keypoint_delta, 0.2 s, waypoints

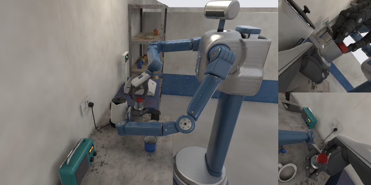R 4 607 1149, 0 100 2, -95 0 -31, 43, tips 22 35 176, 33 99 178, 8 98 177, -14 61 80, -31 60 72. L 54 725 1182, 91 2 42, 42 4 -91, 1, tips 23 -46 170, 30 -74 174, 6 -64 170, -16 -68 169, -39 -114 156. Camera 869, 0 44 90, 100 0 0

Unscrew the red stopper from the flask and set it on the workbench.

R500498502476501506522500484t504543485i497478494m500480492r500500499l501500500 L501503500498496504501497496t502471491i497524489m500501499r500502499l500499500
